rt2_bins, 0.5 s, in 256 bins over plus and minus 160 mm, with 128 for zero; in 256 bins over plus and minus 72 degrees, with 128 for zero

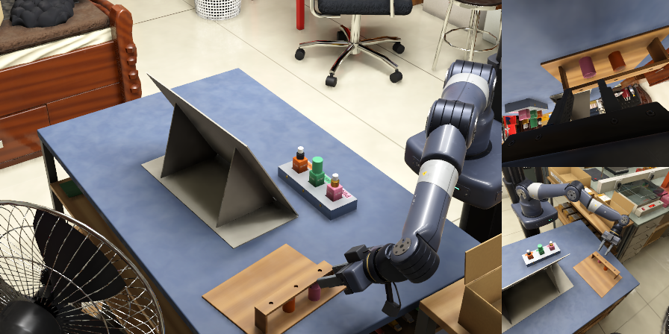R 682 182 75, 18 -75 -63, 98 19 5, 43. Base. Camera 1508 997 1150, -50 -65 -57, -79 61 -1

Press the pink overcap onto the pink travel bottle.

0 134 135 110 121 132 132 156 128 128 128
